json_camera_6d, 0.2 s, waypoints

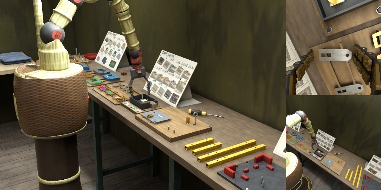R -15 -7 2381, 11 93 34, -97 17 -16, 95. Base. Camera 801, -1 -94 -33
{"arm": {"position": [-0.015, -0.007, 2.381], "rotation": [0.210, 0.317, -0.925, -0.972, 0.174, -0.161], "gripper": 0.095}, "base": [0.000, 0.000, 0.000]}

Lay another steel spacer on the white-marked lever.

{"arm": {"position": [-0.016, -0.007, 2.382], "rotation": [0.210, 0.320, -0.924, -0.975, 0.136, -0.175], "gripper": 0.091}, "base": [0.000, 0.000, 0.000]}
